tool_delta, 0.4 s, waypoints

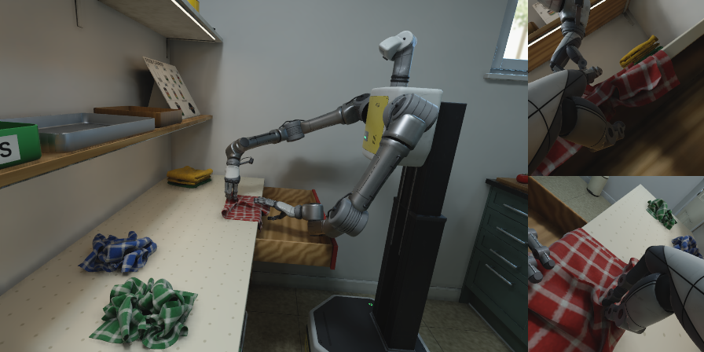R -113 466 1306, -2 100 -4, -1 -4 -100, 0, tips 17 43 134, 26 54 136, 2 52 134, -11 50 131. L 65 565 1305, -59 77 24, 71 64 -29, 91, tips 20 -55 130, 30 -158 102, 5 -166 110, -19 -156 105. Base. Camera 1313, 2 26 97, 100 -7 0

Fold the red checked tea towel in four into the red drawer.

R500500500t505536481i493477489m503490494r500502501 L497495509501500500499t500500500i500500500m500500500r500501500 B500500500
